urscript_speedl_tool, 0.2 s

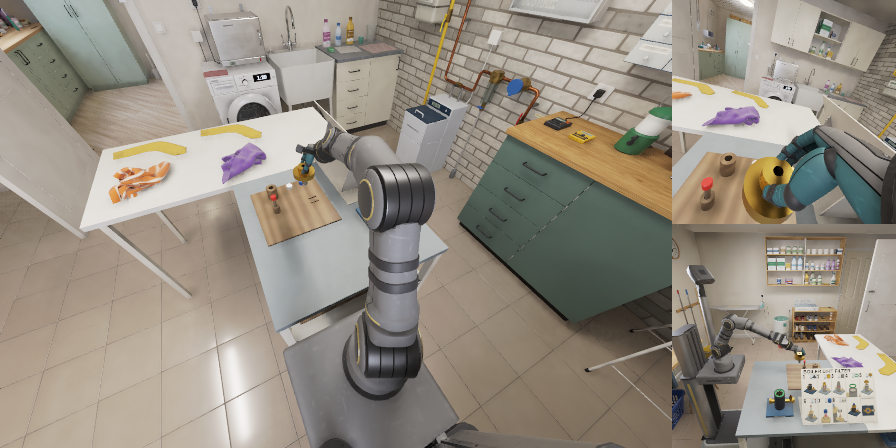R -107 459 636, -50 86 4, -5 -8 100, 29, tips 12 18 104, 17 59 105, 4 60 105. Base. Head -26 50. Camera 695, 0 77 64, 100 0 0

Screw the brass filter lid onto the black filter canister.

speedl(in_tool([-0.185, -0.076, -0.137, 0.11, -0.01, -0.19]), a=5)
rq_move(209)
set_thumb([0.000, 0.000, 0.000])
set_index([0.000, 0.000, 0.000])
set_middle([0.000, 0.000, 0.000])
set_base([0.000, 0.000, 0.00])
set_head([0.00, 0.00])
